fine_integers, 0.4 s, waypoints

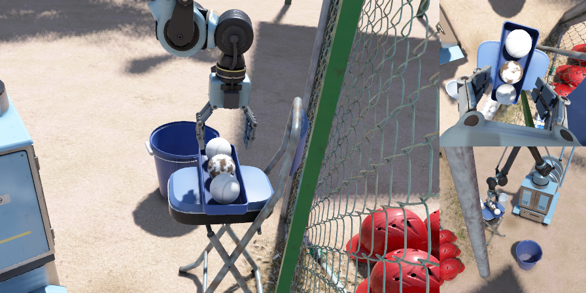R 740 -366 577, 0 1 -100, 87 -50 0, 96. Camera 276 -949 1021, 52 67 -53, 81 -58 6
74040,-36578,57746,-27150,-15722,-60,9586

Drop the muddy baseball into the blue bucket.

73022,-37053,51937,-27152,-15716,-59,9585
